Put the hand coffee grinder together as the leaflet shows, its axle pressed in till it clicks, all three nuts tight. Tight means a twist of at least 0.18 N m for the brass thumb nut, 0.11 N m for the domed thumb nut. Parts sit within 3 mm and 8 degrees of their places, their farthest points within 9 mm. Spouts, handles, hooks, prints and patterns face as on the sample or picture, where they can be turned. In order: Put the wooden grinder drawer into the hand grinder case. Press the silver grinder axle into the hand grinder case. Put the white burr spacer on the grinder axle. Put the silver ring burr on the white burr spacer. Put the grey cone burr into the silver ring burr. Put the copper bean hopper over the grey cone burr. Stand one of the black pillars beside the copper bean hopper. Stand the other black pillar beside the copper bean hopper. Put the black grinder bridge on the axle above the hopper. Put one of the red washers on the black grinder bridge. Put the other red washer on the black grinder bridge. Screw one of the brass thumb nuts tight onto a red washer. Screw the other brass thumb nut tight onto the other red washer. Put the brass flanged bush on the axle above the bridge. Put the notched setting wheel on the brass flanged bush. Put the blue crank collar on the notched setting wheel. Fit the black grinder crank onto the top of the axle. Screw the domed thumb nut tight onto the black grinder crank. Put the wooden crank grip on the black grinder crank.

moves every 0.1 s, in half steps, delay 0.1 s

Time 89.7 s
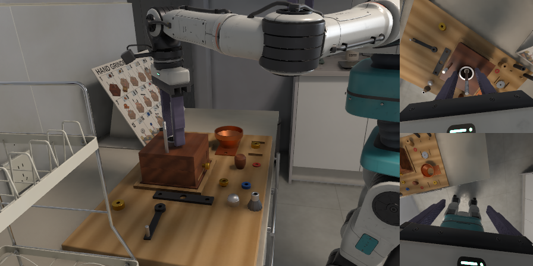C523 R576522500500600500559500581128e622466558 L481575422500600500458500591054e532516367

L500428500
Re499500498 L501416502e490480511
L502416499500500500477e491478513
L507426493
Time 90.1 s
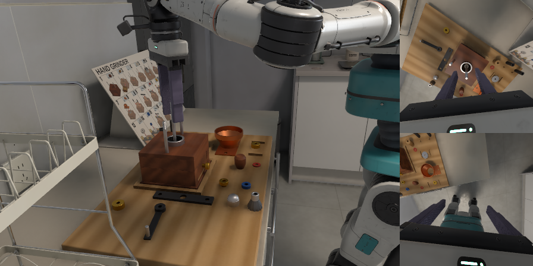C523 R576522500500600500559500581128e622466558 L481560422500600500458500591054e531513369

L517444485
L533468470500498500500
L550488455500494500500
L560516446499494498500
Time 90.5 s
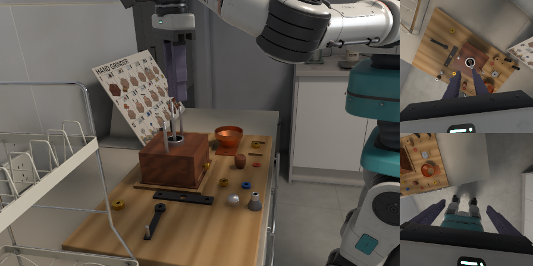C523 R576522500500600500559500581128e622466558 L487549417499600500457499590031e533511367

L565538443499494498500
L564556444501494497500
L562564445502496499500
L560568446502496499500
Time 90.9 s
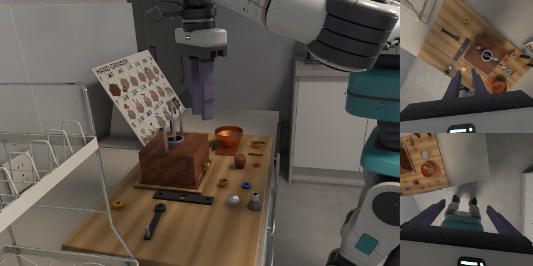C523 R576522500500600500559500581128e622466558 L499557406499600500453500588031e547512353

L560568446499494498500e583500455
L560568448499494498500
L558566450500494500500
L555562449
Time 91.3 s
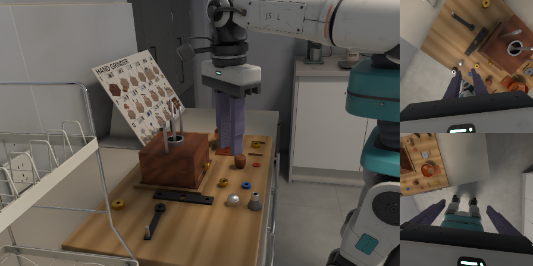C523 R576522500500600500559500581128e622466558 L514574393500600500449500586031e566512342

L550554455502496499500
L535540469e549502491
L520528483500498500500
L509518492
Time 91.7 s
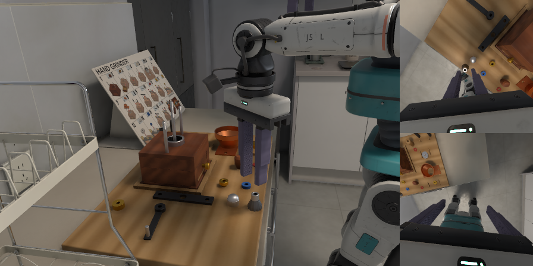C523 R576521500500600500559500581128e622466558 L523584385500600501447499585031e582510338

L502510496
hold
hold
L500500500
